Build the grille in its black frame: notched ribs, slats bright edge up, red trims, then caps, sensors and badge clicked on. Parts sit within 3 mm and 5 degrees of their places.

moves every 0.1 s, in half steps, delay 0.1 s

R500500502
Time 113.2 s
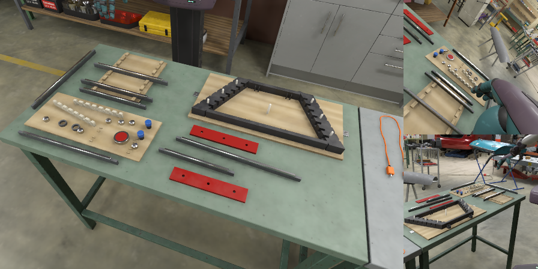C551 R428604471500600500477500403096t515488623i521606624m504606625r487607622l472604602e450504570

hold
Ri501500500r500489501l500498501
Ri502500500m501500500r500458494l502476507
Ri502500500m502500500r502437467l506446496
Rm502500500r503449447l507439468
Rr502476456l505461455
Rl501489465
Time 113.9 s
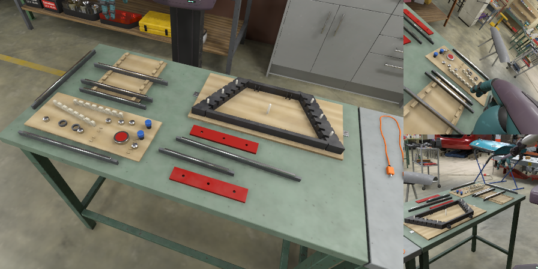C551 R428604471500600500477500403096t515488623i523606624m506606625r490540580l478541587e450504570

Rr500500496l500501484
Rt500501500i501499500m500499500r500501496
R493498487500502500500t500512501i500485501m500488500r500501496l501500497
R484498465500504500500i500485501
R471498435500506500500t500514501i500487500m500488500
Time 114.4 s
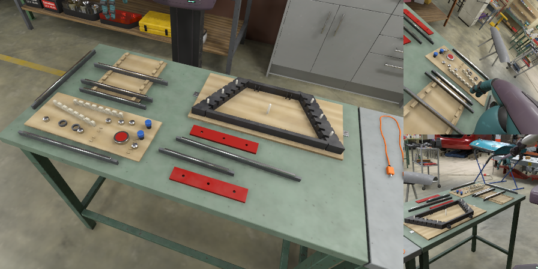C551 R427604470500600500477500403088t515494624i523596626m506599625r490540567l479539561e449504568

R460498408500508500500t500512500i500489500m500488500e448518425
R450500389500512500500t500513500i500488500m500488500e438526410
R445500381500512500500t500513500i500488500m500488500
R445500377498514502500t500512500i500488500m500488500
R445500375498514502500t500510500i500488500m500488500
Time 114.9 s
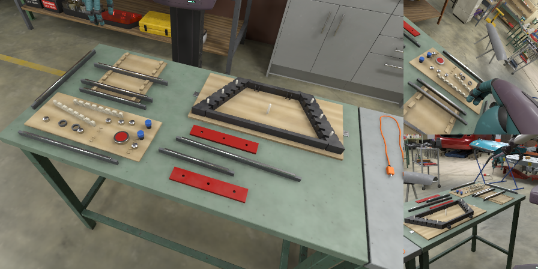C551 R418604450501600501470501405050t515514624i523577625m506581625r490540566l479539560e437509551

R445500375498514502500t500509500i500493500m500488500
R445500375498514502500t500509500i500495500m500495500
R445508377498514502500t500503500i500497500m500495500
R445518379498512500500t500504500e463572395
R453544394498510500500t500504499i500497499m500496499l500500499e465576401
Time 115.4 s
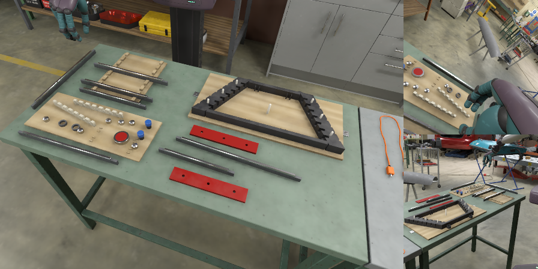C551 R407605424500600500461501408027t515526625i523566625m506568626r490540566l479539560e429521529

R463576419498508500500t501513496i499493498m500493497r500500497l500500498e471574415
R477604450498506502500t500501500i501500500m500499500r500501500l500500499e480566430
R488622477i500502501r500500501l500500501
R495628492l500500501
R500628500
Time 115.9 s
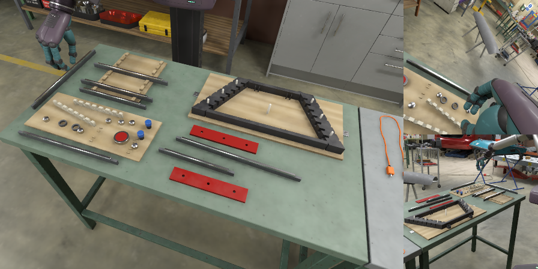C551 R401623410500600500457500410020t515530624i524565625m506565625r490540566l478539559e425534514

R502614502t500499500m500501500
R500592504
R500560502
R500532502
R502512502500500500500
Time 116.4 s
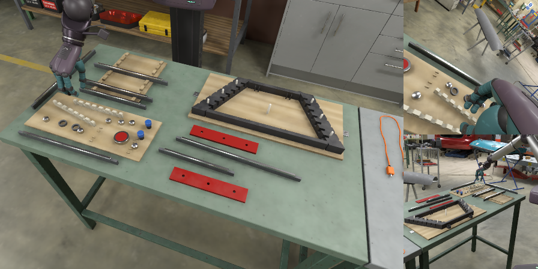C551 R401643410500600500457500410022t515528624i523565625m506566625r490540566l478539560e425541507

hold
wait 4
R500496504
hold
hold
hold
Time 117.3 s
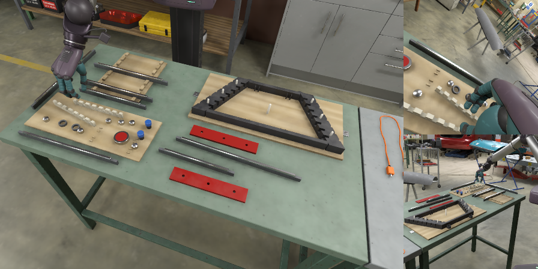C551 R401644410500600500457500410022t515528624i523565625m506566625r490540566l478539560e425541507

hold
B504504495
B514512485
B524521474
B529524469
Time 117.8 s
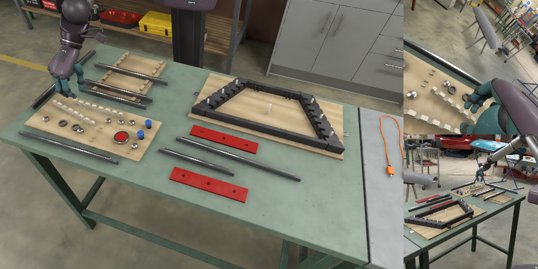C551 R397644408500600500453500412022t515528624i523565625m506566625r490540566l478539560e426541503

B525521473
B514512485
hold
hold
hold
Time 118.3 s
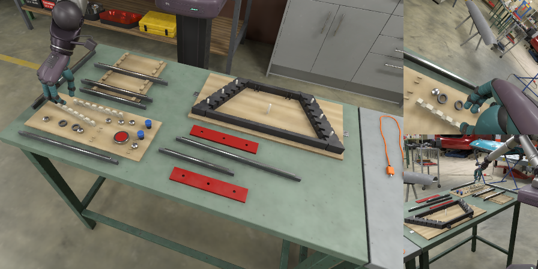C551 R392643404500600500448500414022t515528624i523565625m506566625r490540566l478539560e426540498

hold
hold
hold
hold
R500514502
R502532502
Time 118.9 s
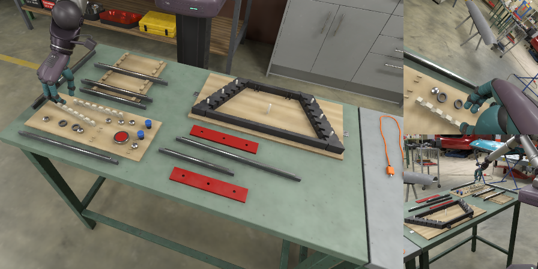C551 R393644404500600500448500414022t515528624i523565625m506566625r490540566l478539560e426541498

R502552500
R502560500
R502566500
R502562500
R502552502
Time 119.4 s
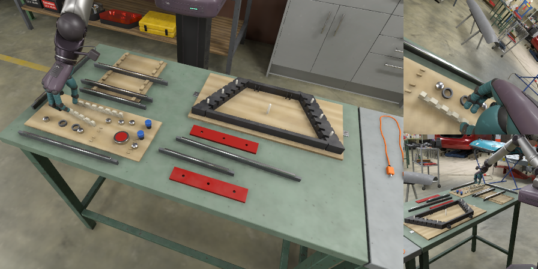C551 R393655403500600500448500414022t515528624i523565625m506566625r490540566l478539560e427547492

R502540502
hold
R500510502
hold
Ri501501500
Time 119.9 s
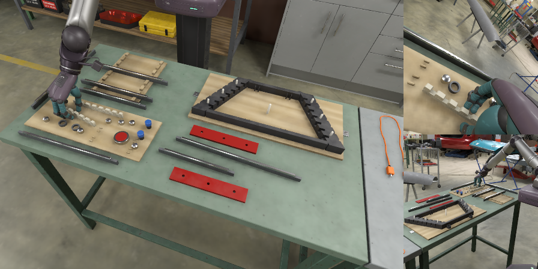C551 R393661403500600500448500414023t515528624i523565625m506566625r490540566l478539560e427550490

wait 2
R502500502t500504500i500495500m500495500
R502498502
Rt500505500i500495500m500495500
R502498502t500504500i500494500m500495500
Rt500504500i500495500m500495500
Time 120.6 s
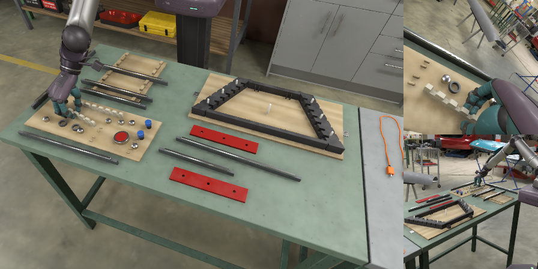C551 R393661403500600500448500414012t515532624i524560626m506560625r490540566l478539560e427550490

Rt500504500i500494500m500495500
Rt500504500i500494500m500495500
R500496502t500502500i500494500m500495500
R500488502t500502499i499498499m500499499
R500478502t501507497i498497498m500498498r500501499l501500499
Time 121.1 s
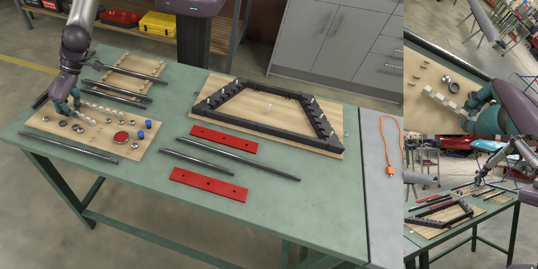C551 R393661403500600500448500414005t515534625i525554626m506554626r490540566l478539560e427549490

R500460502t501513496i498496498m500497498r500500497l501500497
R500448502t502513496i499495498m500495498
R500444502r500500497l501500497
R502452502i499493497m499494497r500500497l501501497
R502466502t501511497r500500497
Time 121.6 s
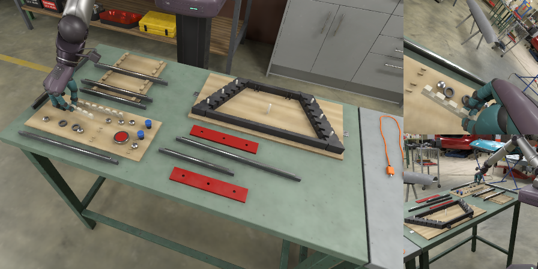C551 R393652403500600500448500414004t515536624i524554626m506555626r490540562l479539556e427544494

Rr500500497l500500498
Ri498494498r500500497l500500498
hold
hold
Rr500501498l501500502
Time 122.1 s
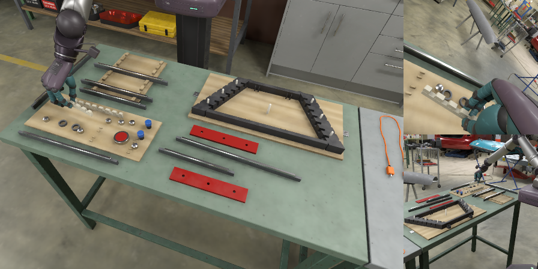C551 R393650403500600500448500414004t515536624i524554626m506555625r490540558l479540554e427543494

hold
hold
Rl501500502
hold
Rl501499501
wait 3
R504476502498498500500
R515454504496494500500
R547438507496484500500e502460536
R584438511496472500500e504452542
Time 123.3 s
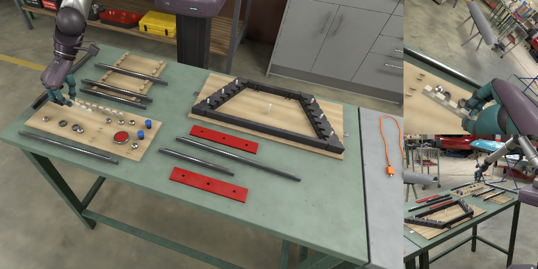C551 R394646403500600499450499413004t515536624i524554626m506555625r490541557l480539556e427539498

R616452512498462500500e508456539
R632468514500456500500e507464531
R640486515500454500500e505474524
R644492515500452500500e502482518
R645498517500452500500e499490512
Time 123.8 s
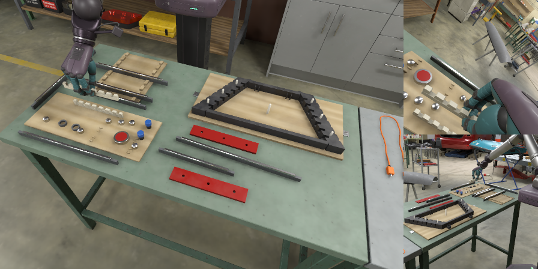C551 R418638406500600498476498403004t515536624i524554626m506555625r490541557l480539556e430531504

R644498515500452500500
R644498515500452500500
R644498515502452498500
R645498517502452498500
R645498517500452498500
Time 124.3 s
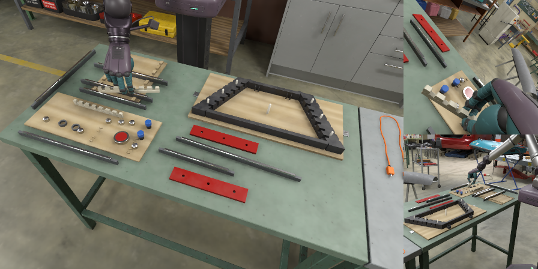C551 R448638409500600498510498401004t515536624i524554626m506555625r490541557l480539556e430531504

R645498517500452498500
R644498515500452500500
R645498517500452500500e495534468
R645498517500452498500
R645498517500452498500
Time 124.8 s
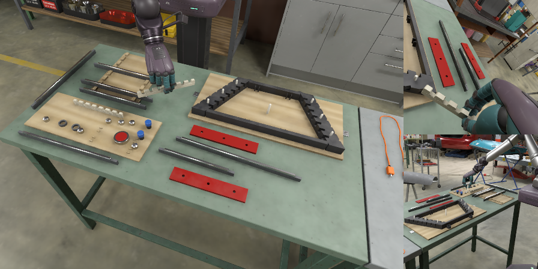C551 R478638412501600499543499410004t515536624i524554626m506555625r490541557l480539556e429536499

R644498515500452498500
R644498515500452498500
R642498515500454498500
R643498517500454498500
R643498517500452500500e533562436
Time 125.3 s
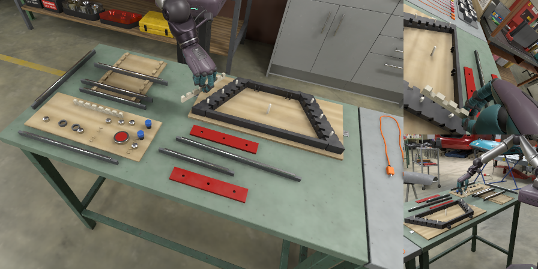C551 R508638415502600499571498429004t515536624i524554626m506555625r490541557l480539556e433545488

R645500517498452500500e541568433
R642506515498452498500e553572430
R634518516498456498500e561574431
R622532515500460498500
R588544513500470498500
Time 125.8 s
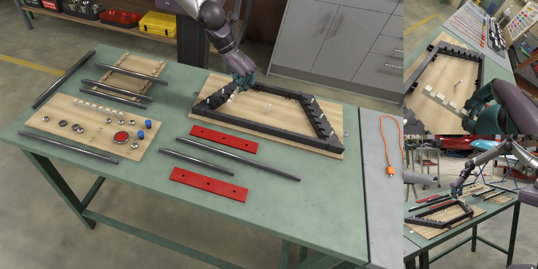C551 R537640418502600499590498456004t515536624i524554626m506555625r490541557l480539556e444559474

R553548508500482498500
R523536506
hold
hold
hold
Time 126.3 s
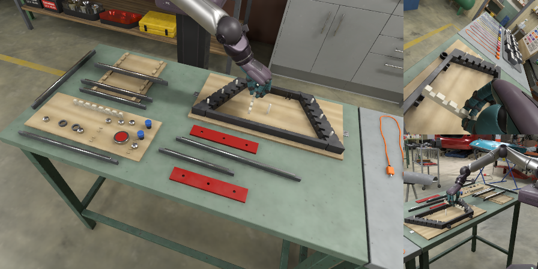C551 R546647419503600500594497466004t515536624i524554626m506555625r490541557l480539556e448566470

hold
R500500502498500500500
R498504502494500503500
R498508502492500503500
R498512500490500505500
R498514500490500505500
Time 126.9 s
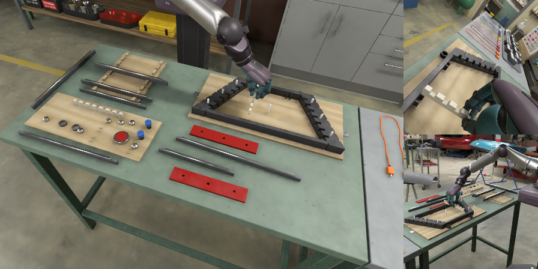C551 R547648419502600497594497466004t515536624i524554626m506555625r490541557l480539556e449564470

R498512502492500503500
R498512502
R498512502
R500512504
R501510506
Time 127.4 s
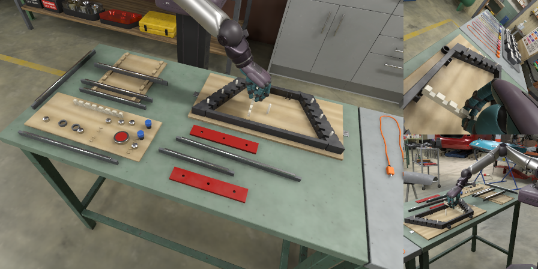C551 R546652418500600493594498466004t515536624i524554626m506555625r490541557l480539556e451563470

R501510506
R499512506502500500500
R498512504
R498512502504500500500
R498512500504500498500
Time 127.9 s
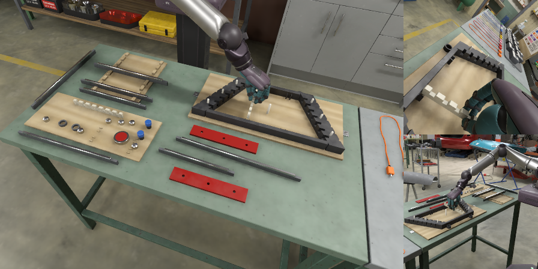C551 R547654419500600494594498466004t515536624i524554626m506555625r490541557l480539556e451565470

R498514500506500497500
R498514500506500497500
R498512500508500497500
R498512500
R498512500
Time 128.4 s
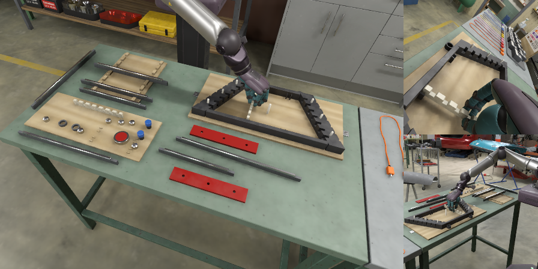C551 R546657419502600498594498466004t515536624i524554626m506555625r490541557l480539556e450570469

R500514504
R500512504
hold
R498502502
hold
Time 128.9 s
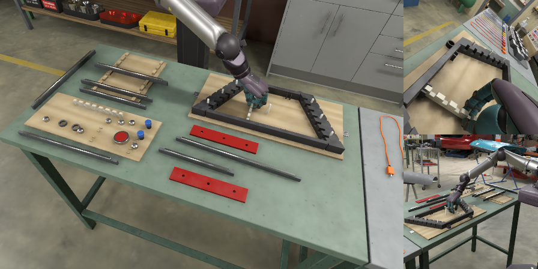C551 R547660419502600499594498466004t515536624i524554626m506555625r490541557l480539556e450572468

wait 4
R496498502
hold
hold
R498498504
hold
